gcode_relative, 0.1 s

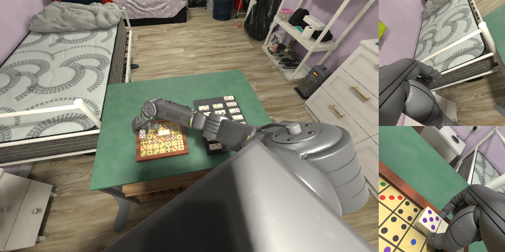R 563 -59 762, 1 -1 -100, 42 91 0, 15, tips 13 21 105, 13 59 105, 5 38 52, -8 36 47, -18 35 43. L 434 365 1134, 0 0 -100, -100 0 0, 81, tips 13 10 103, 18 -89 104, 3 -90 105, -11 -90 102, -24 -88 86. Base. Head -35 57. Camera 111 -38 1416, 45 -31 -84, -57 -82 0

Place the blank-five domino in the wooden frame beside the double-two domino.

T1 G91 G1 X-0.1 Y0.0 Z-0.5 A0.0 B0.0 C0.0 S16.7
T1 M100 (thumb) -0.1 -1.0 0.2
T1 M100 (index) -0.1 1.0 0.2
